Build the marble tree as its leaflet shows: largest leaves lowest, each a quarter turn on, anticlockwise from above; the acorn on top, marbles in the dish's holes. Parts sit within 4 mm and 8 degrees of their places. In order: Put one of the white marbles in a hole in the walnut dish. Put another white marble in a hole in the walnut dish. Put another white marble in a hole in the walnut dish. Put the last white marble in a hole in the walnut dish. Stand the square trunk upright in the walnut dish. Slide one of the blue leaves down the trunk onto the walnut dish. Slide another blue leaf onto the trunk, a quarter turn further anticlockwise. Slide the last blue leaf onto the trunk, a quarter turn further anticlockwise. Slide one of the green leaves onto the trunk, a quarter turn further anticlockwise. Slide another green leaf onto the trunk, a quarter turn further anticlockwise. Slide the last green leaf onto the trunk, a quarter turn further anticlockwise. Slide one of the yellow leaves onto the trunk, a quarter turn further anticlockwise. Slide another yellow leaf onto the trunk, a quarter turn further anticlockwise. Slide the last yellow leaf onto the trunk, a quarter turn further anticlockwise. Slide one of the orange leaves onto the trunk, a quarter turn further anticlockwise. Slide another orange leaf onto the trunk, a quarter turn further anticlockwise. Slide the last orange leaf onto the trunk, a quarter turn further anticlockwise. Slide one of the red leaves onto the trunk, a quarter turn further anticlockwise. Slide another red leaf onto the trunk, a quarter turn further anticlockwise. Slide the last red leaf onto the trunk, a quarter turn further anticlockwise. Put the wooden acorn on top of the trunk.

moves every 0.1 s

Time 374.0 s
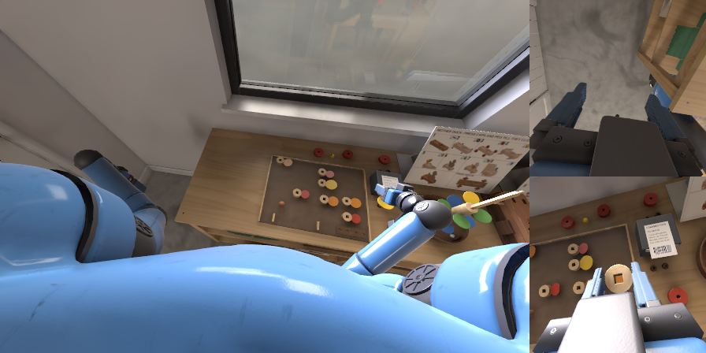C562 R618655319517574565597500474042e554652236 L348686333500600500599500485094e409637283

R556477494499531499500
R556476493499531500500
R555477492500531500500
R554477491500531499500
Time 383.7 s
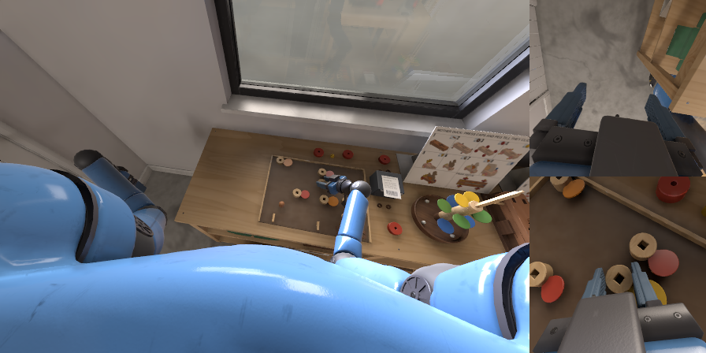C562 R573706353463574555583500556042e560651249 L348686333500600500599500485094e409637283

R500499500500500500490
R500493500
R501485499
R503477498500502500500
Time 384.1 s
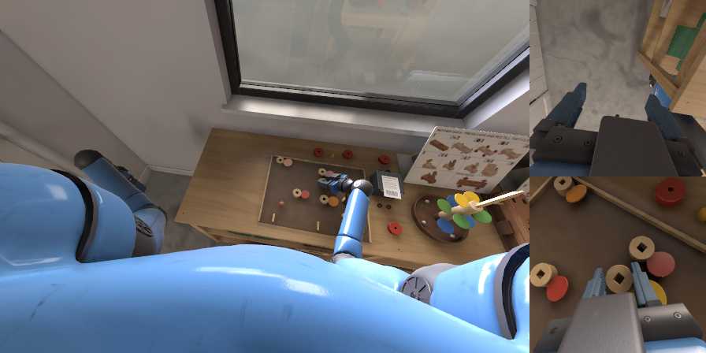C562 R573702353463575555583500556042e560651249 L348686333500600500599500485094e409637283

R508470498500504500500
R520462496500508500500
R533457493500513500500
R542456489500517500500
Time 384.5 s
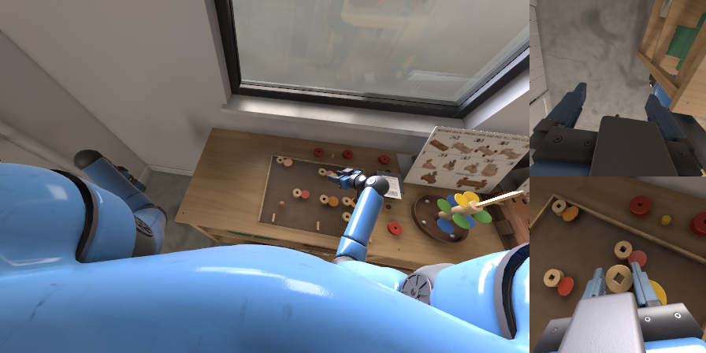C562 R584684350472575561591500542042e560651247 L348686333500600500599500485094e409637283

R547457487500519500500
R551459486500521500500
R553461486500522500500
R554462485500522500500
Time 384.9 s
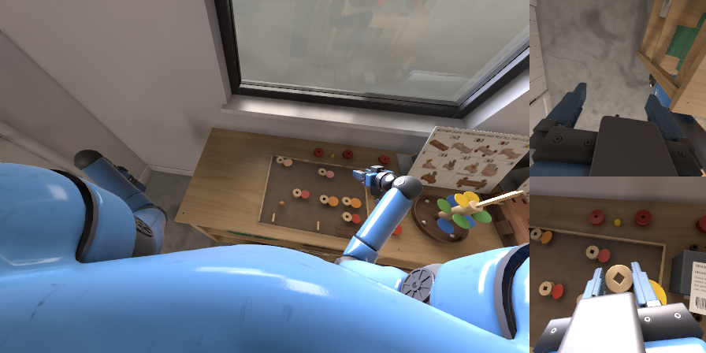C562 R607666344492574566599500512042e562651247 L348686333500600500599500485094e409637283

R555463484500523500500
R556464483500523500500
R556464483500523500500
R556465482500523500500
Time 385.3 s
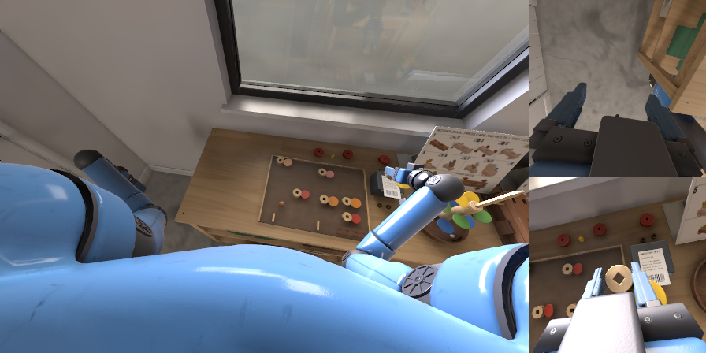C562 R631650336515574565597501477042e570649251 L348686333500600500599500485094e409637283

R557466481500524499500
R557467480499524499500
R557468480499524500500
R558470479500524500500
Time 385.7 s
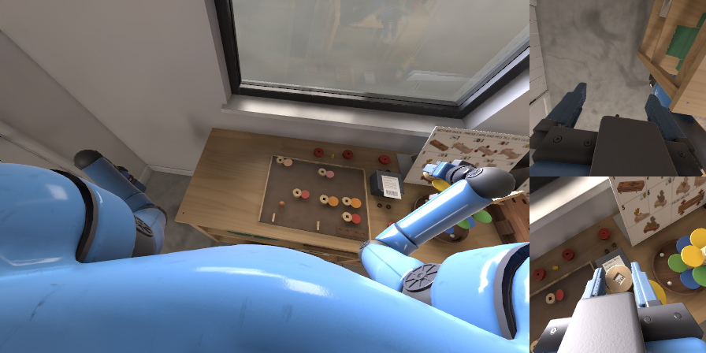C562 R656636327537575555583500444042e583645257 L348686333500600500599500485094e409637283

R559471478500524499500
R559474476500524499500
R560476475500525500500
R560478475500525500500
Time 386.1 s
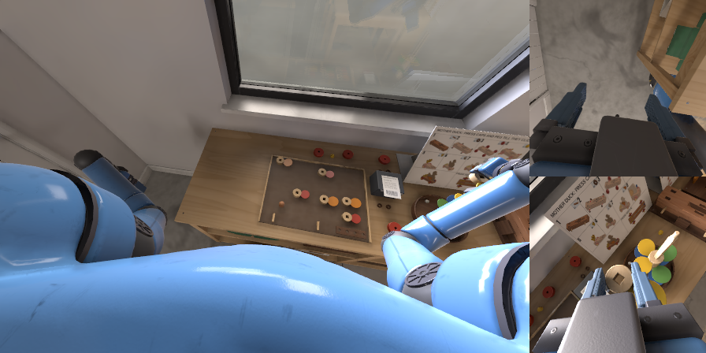C562 R682625316554575538557501418042e597636263 L348686333500600500599500485094e409637283

R559481475499524499500
R555486476499522499500
R548491479500520499500
R533495485500514499500
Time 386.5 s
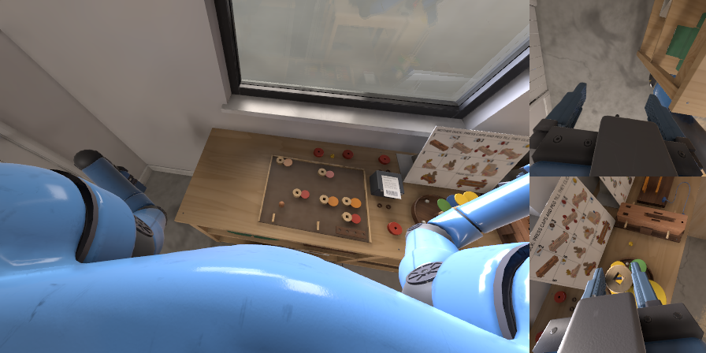C562 R704620306564574519529500404042e610626266 L348686333500600500599500485094e409637283

R520497491500508500500
R509498496500504500500
hold
hold
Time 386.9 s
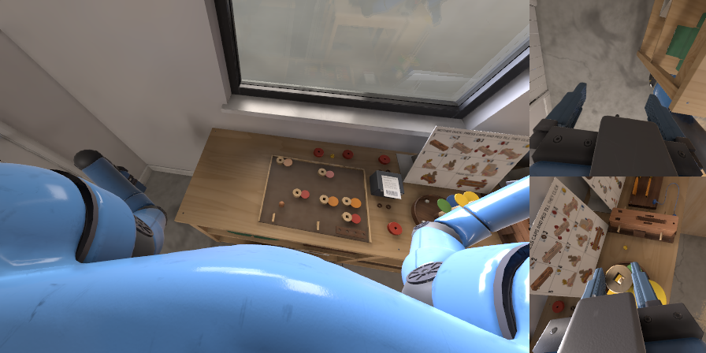C562 R708619305565574516523500403042e613624266 L348686333500600500599500485094e409637283

hold
R500507500
R499514500
R499518500
